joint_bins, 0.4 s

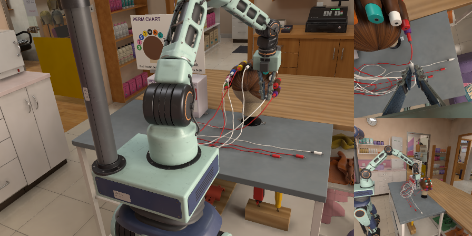R joints -9 41 -32 88 31 50 -34, 614 -120 220, 17 1 -99, 1 -100 -1, 12. Torso joints 427. Base. Camera -581 -360 702, 79 44 -43, 45 -89 -8

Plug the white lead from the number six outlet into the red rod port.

135 141 130 100 128 142 134 13 128 128 128 128
